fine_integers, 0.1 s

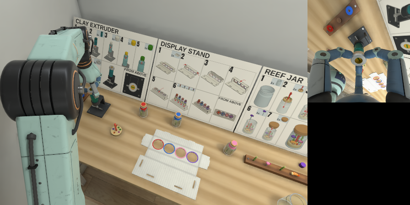R 442 284 130, 0 0 -100, 47 -88 -1, 31, tips 0 -24 132, 21 11 132, -20 12 132. Base. Camera 42 -145 755, 57 22 -79, 40 -92 4
44237,28382,13008,-30450,-7539,56,3117,0,-2380,13211,2072,1117,13179,-2011,1200,13186,0,0,0

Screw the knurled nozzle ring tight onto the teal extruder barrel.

44143,28356,13012,-31363,-197,36,1663,0,-1714,12870,1018,600,12560,-1024,437,12587,0,1,0
